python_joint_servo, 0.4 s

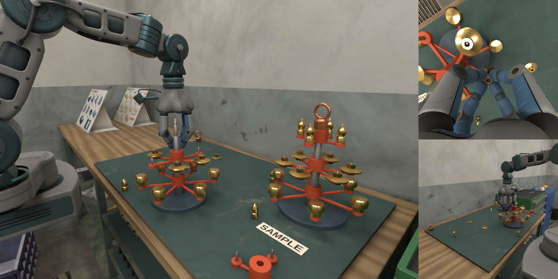R joints 105 -103 19 89 -1 72 -21, 420 -173 152, 0 0 -100, 94 33 0, 12, tips 0 -15 157, 15 0 157, 0 15 157, -15 0 157. Torso joints 580. Base. Camera 87 -739 339, 61 75 -26, 78 -63 -1
arm.servo_j([1.834, -1.797, 0.330, 1.556, -0.015, 1.253, -0.358])
arm.gripper.move(0.012)
arm.move_thumb(0.000, -0.015, 0.157)
arm.move_index(0.015, 0.000, 0.157)
arm.move_middle(0.000, 0.015, 0.157)
arm.move_ring(-0.015, 0.000, 0.157)
torso.move(0.580)
base.move(0.000, 0.000, 0.000)

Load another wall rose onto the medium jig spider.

arm.servo_j([1.835, -1.797, 0.331, 1.556, -0.015, 1.253, -0.358])
arm.gripper.move(0.023)
arm.move_thumb(0.000, -0.021, 0.157)
arm.move_index(0.021, 0.000, 0.157)
arm.move_middle(0.000, 0.021, 0.158)
arm.move_ring(-0.021, 0.000, 0.157)
